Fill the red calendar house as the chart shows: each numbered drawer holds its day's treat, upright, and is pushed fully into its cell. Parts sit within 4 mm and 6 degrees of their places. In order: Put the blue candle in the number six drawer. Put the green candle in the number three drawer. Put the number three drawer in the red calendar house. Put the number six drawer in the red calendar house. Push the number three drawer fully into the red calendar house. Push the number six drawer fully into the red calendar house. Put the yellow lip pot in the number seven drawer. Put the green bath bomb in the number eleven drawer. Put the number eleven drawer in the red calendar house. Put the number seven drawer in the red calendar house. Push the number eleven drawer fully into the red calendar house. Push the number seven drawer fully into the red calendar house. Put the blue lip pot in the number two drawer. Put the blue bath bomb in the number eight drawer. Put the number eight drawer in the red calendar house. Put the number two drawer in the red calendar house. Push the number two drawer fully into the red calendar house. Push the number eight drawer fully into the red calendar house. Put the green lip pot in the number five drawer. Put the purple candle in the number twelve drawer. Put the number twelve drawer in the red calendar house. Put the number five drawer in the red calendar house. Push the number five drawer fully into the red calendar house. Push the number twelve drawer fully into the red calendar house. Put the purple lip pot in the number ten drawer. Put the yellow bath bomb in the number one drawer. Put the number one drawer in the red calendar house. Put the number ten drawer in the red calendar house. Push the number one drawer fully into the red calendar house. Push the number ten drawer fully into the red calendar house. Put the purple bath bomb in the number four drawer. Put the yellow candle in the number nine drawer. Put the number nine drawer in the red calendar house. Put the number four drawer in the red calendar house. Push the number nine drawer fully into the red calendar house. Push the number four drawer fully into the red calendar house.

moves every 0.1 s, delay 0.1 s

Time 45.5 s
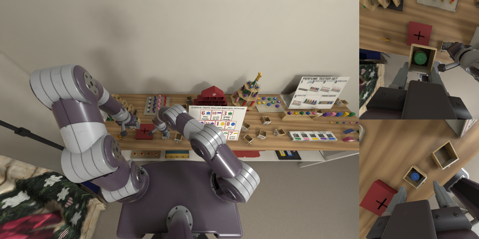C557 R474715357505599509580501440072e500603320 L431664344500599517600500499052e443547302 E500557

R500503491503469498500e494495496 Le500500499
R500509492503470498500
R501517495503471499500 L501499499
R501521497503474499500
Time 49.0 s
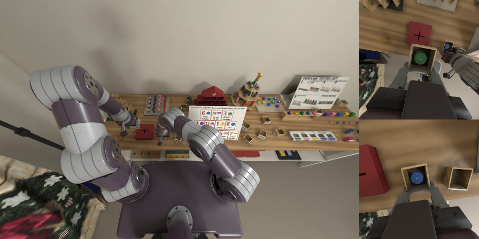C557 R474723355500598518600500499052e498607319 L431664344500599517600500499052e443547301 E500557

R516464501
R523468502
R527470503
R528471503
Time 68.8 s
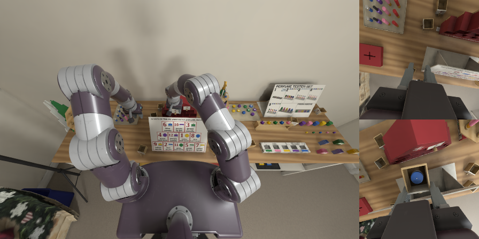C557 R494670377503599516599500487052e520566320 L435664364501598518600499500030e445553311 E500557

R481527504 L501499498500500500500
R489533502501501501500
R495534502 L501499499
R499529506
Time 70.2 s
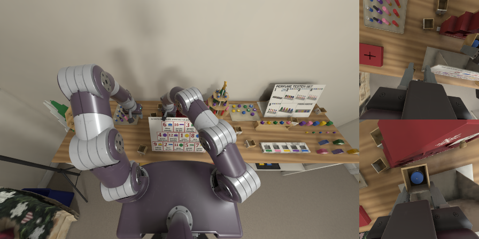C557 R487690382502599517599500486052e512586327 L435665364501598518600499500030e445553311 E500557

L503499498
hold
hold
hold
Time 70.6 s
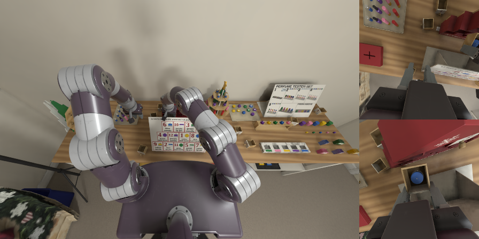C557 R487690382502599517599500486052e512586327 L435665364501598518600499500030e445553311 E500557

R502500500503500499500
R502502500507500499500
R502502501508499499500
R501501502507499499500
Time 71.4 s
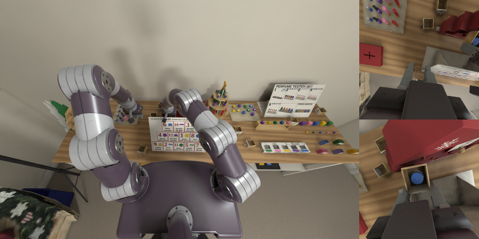C557 R487691385504596527599500486052e511586326 L435665364501598518600499500030e445553311 E500557

R499500499
R498502499500499500500
R499501500498497500500
R501500502496495501500
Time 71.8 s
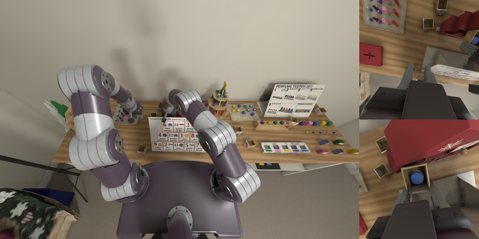C557 R486692385504596527599500487052e511587326 L435665364501598518600499500030e445553311 E500557

R503497503494493501500
R504495504494492501500
R505495507495493501500 L501499500
R505495507497495501500
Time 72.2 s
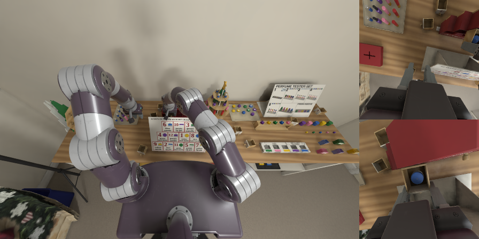C557 R487691386501598518600500497052e512588329 L435664364500598518600499500030e445553312 E500557

R503496507
hold
hold
hold
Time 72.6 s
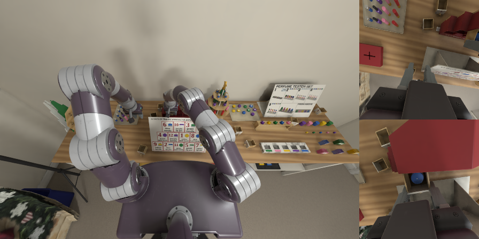C558 R488690388499599517600501500052e514589330 L435665364501598518600499500030e445553311 E500557

hold
R501499498500500500500
R501499502
R501499509
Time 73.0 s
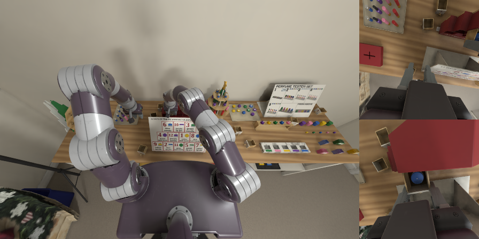C557 R488690388500599516600500500052e514589330 L435664364501598518600499500030e445553311 E500557

R501499514
R501498516
R502498512
hold
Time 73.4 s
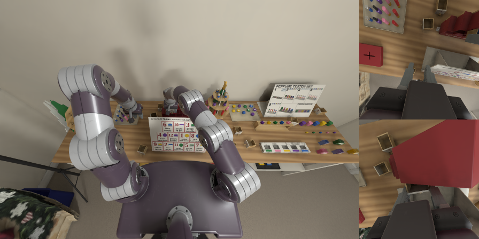C557 R488690394500599516600500500052e515593332 L435665364501598518600499500030e445553311 E500557

R501499500501500500514
R501498499500500500510
hold
R501499499
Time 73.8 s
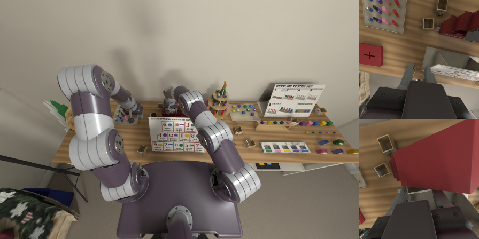C557 R489690395500599516600500500062e515595332 L435664364501598518600499500030e445553311 E500557

R501499494501500500500
R501497485
R501496482
hold
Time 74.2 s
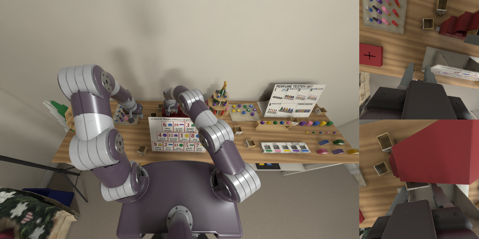C558 R489689391500599517600500500062e515592331 L435665364501598518600499500030e445553311 E500557

R501499496500500499500
hold
hold
hold
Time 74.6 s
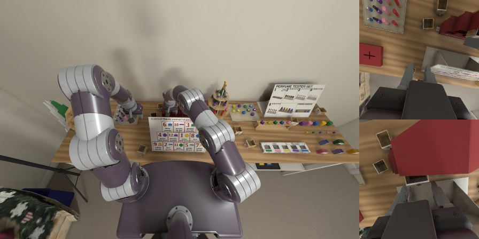C557 R488689390501599517600499500062e514590330 L435665364501598518600499500030e445553311 E500557

R501498498500500500468
hold
R501499499
hold
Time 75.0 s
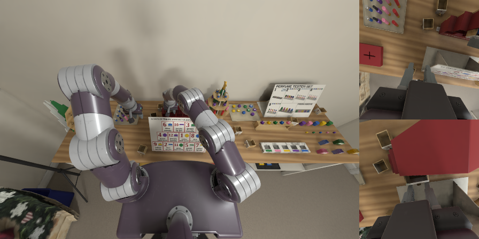C557 R488689390501599517600499500030e514590330 L435664364501598518600499500030e445553311 E500557

R501499502
R501499506
R502499509
R502500511
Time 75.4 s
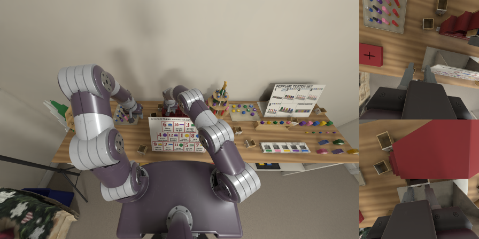C557 R488689392501599517600499500030e514591331 L435665364501598518600499500030e445553311 E500557

R501499512
R501499511
R501499508
hold
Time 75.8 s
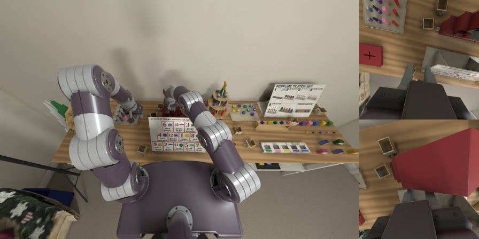C557 R489689397501599517600499500030e515596333 L435665364501598518600499500030e445553311 E500557

hold
hold
hold
R501499490501500501500 L499495484
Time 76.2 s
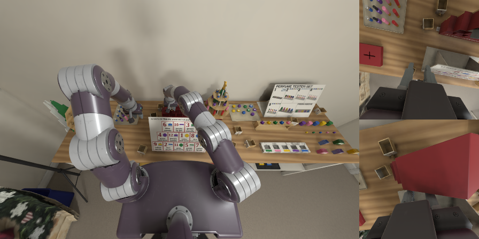C557 R489689397501599517600499500030e515597333 L435664364501598518600499500030e445553311 E500557

R501496481 L496491468
R504482476500497501500 L494488455
R509468478499493500500e503479494 L493486447e498479469
R515461477498487499500 L493486445
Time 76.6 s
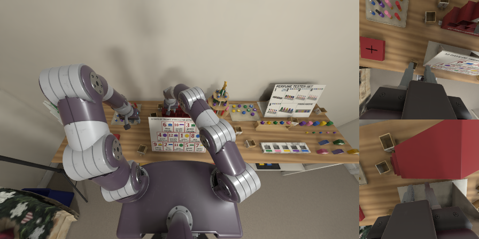C558 R489685390499598517600500503030e515589330 L433661350501598519600499500030e445548303 E500557

R521460473497482499500 L493487447
R523460470496479499500 L494488453
R522461469495479499500 L496491462
R520464465495478498500 L498495477
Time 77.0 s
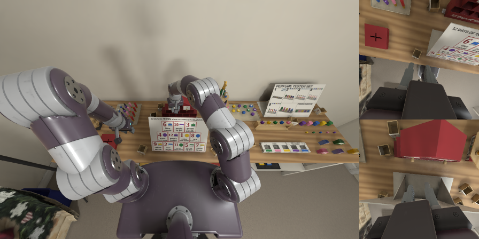C557 R497668380496599514596500528030e522571322 L430656331501598519600499500030e445540288 E500557

R519468460495476497500 L499498490
R515476454496474497500
R511483450495473497500
R508490446495473496500
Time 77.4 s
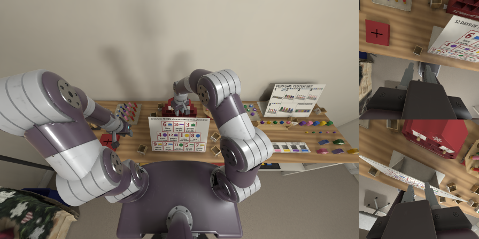C557 R503657363496600508580499560030e528557311 L430655327500598518600499500030e446539284 E500557

R505495446496474496500
R503498451496477497500
R502499461496482498500
R502500477497490498500
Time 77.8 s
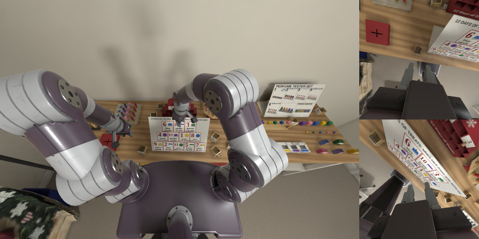C557 R505655343499600502555499583030e530549300 L430655327500598518600500500030e446539285 E500557

hold
R501500499499499500500
hold
hold
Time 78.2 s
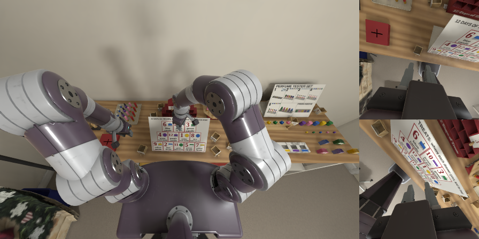C557 R505655340500600501550500587030e530548297 L430655327500598518600500500030e446539284 E500557

hold
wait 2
R500500498 L500499499
hold
hold
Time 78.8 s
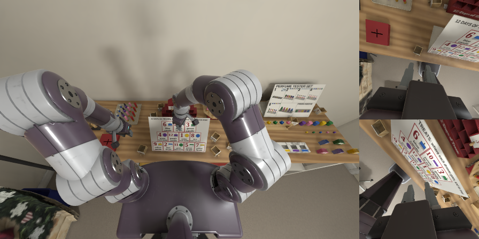C557 R505655340499600500550500587030e530548297 L429655327500598518600500500030e446539284 E500557

hold
B501499500
B503494500
B506488500
B509481500
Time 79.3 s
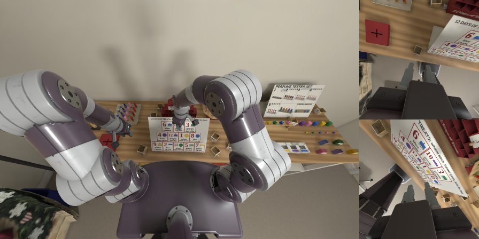C557 R505655340500600500550500587030e531548297 L430655327501598518600499500030e446539284 E500557

B513474499
B516467499
B519462499
B522457499
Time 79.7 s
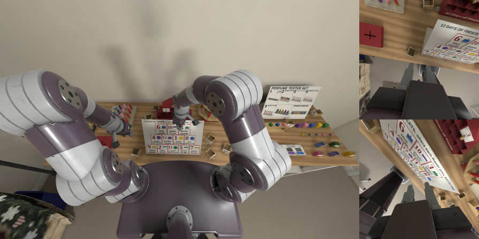C557 R505655340500600500550500587030e529548296 L430655327500598518600500500030e445539283 E500557

B524452499
B526448500
B529443499
B531439499
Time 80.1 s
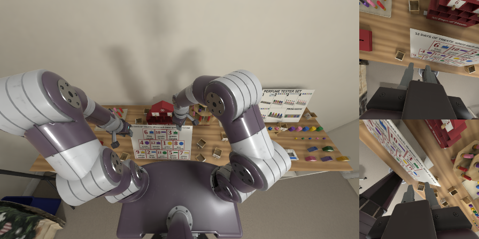C557 R505655340500600500550500587030e528548296 L430655327501598518600499500030e444539283 E500557

B532436499
B532435499
B533434499
R500499499 B534433499
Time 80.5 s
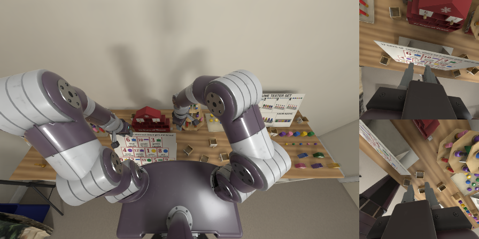C557 R505655339499600500550500587030e527548295 L429655327500598518600500500030e442539282 E500557

B534434499
B533434499
B532435499
B531437498
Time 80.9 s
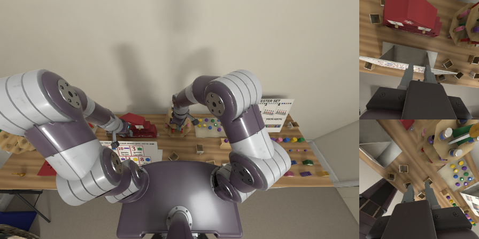C557 R505655339499600500550500587030e527548295 L429655327500598518600500500030e442539282 E500557

B530440498
B529443499
B527446500
B524451499
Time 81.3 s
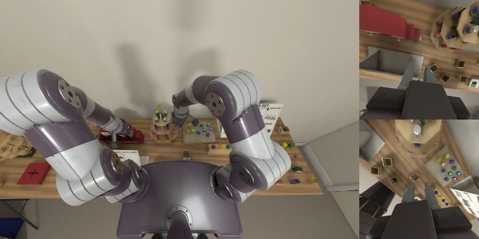C557 R505655339499600500550500587030e527548295 L429655327500598518600500500030e443539283 E500557

B522456499
B520461499
B517467500
B513474500
